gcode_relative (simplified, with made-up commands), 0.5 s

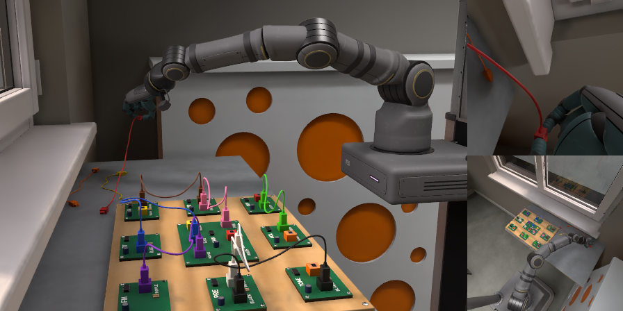R 679 -181 937, -9 -58 -81, 93 -34 14, 3, tips 15 28 90, 15 49 92, 5 38 53. Base. Camera 661 1149 1133, -16 -96 -22, -99 16 -1

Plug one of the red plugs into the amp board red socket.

G91 G1 X-49.0 Y76.3 Z1.1 A12.3 B-12.0 C-12.4 S0.0
M100 (thumb) 0.3 4.3 -2.4
M100 (index) 1.0 -3.5 -1.5
